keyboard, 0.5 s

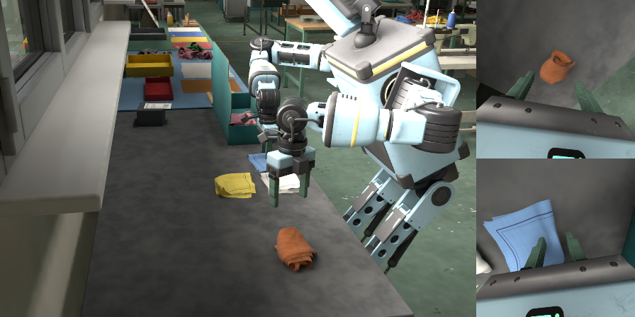R 115 691 1661, -1 100 0, -25 0 97, 40. L 132 550 1047, 0 100 -1, 83 0 56, 80. Base. Camera 710, 1 40 92, 100 -2 0

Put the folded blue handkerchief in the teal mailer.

R> f5 x15
